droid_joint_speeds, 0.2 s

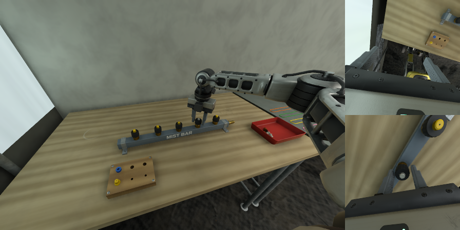R joints 97 52 -99 86 -86 87 -96, 499 -304 77, 0 0 -100, -77 -64 0, 40. L joints -17 137 43 87 135 -105 28, 380 299 374, 0 0 -100, 0 -100 0, 110. Torso joints 376. Base. Head -20 34. Camera 123 -30 418, 77 -28 -57, -34 -94 0

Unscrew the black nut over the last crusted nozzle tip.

[0.05, -0.01, -0.05, -0.01, 0.03, -0.01, 2.06, 0.64, 0.00, 0.01, 0.00, -0.01, 0.00, -0.01, -0.01, 0.00, -0.005, 0.000, 0.000, 0.00, 0.00, 0.00]
